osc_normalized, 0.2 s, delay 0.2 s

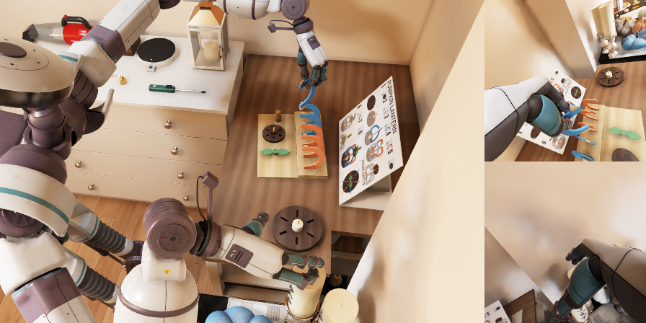R 635 -257 526, 53 53 -66, 69 -72 -2, 119, tips 21 -14 152, 30 130 154, 6 130 155. L 749 449 334, 0 3 -100, -64 77 2, 1, tips 22 -47 153, 33 -69 154, 9 -68 154. Base. Camera 574 -627 1253, -4 62 -79, 100 3 -3

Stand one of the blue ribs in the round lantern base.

[0.000, 0.000, 0.000, 0.000, 0.000, 0.000, -1.00, 0.000, 0.000, 0.000, 0.000, 0.000, 0.000, 0.000, 0.000, 0.000, -0.051, -0.210, -0.062, 0.000, -0.011, 0.275, 1.00, 0.000, 0.000, 0.000, 0.000, 0.000, 0.000, 0.000, 0.000, 0.000, 0.000, 0.000, 0.000]
